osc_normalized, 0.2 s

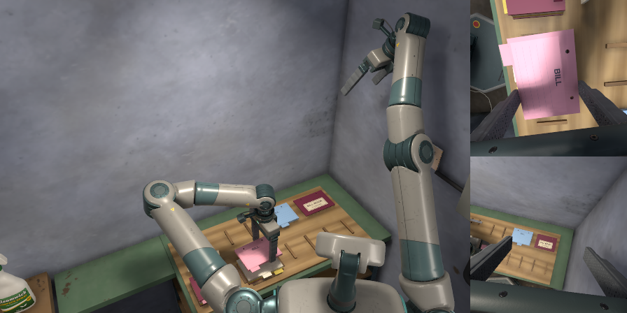R 671 -112 650, 39 34 -86, 59 -80 -4, 128. L 453 199 100, 1 1 -100, 83 55 1, 102. Base. Camera -530 170 1289, 79 9 -61, 8 -100 -5

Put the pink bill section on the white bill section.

[0.000, 0.000, 0.000, 0.000, 0.000, 0.000, -1.00, -0.006, -0.007, -0.074, -0.003, 0.001, -0.014, -0.44, 0.000, 0.000, 0.000]
